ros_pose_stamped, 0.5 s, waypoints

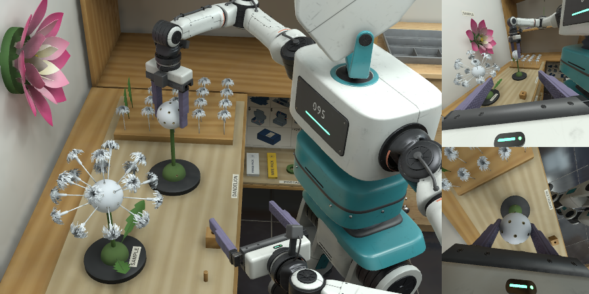R 340 -431 995, 0 1 -100, -50 87 1, 78. L 360 79 1064, -1 -98 -17, -100 1 0, 128. Base. Camera 781 881 1924, -33 -73 -60, -91 41 1
right_pose: {position: {x: 0.3402, y: -0.4313, z: 0.9951}, orientation: {x: -0.259, y: 0.966, z: 0.003, w: 0.003}}
right_gripper: {position: 0.0785}
left_pose: {position: {x: 0.3604, y: 0.0793, z: 1.0640}, orientation: {x: 0.538, y: -0.545, z: 0.451, w: 0.458}}
left_gripper: {position: 0.1280}
base: {forward: 0.0000, left: 0.0000, turn_left: 0.000}

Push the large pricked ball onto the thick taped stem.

right_pose: {position: {x: 0.3402, y: -0.4311, z: 0.9856}, orientation: {x: -0.259, y: 0.966, z: 0.003, w: 0.003}}
right_gripper: {position: 0.0701}
left_pose: {position: {x: 0.3605, y: 0.0793, z: 1.0640}, orientation: {x: 0.537, y: -0.545, z: 0.452, w: 0.459}}
base: {forward: -0.0001, left: 0.0000, turn_left: 0.000}
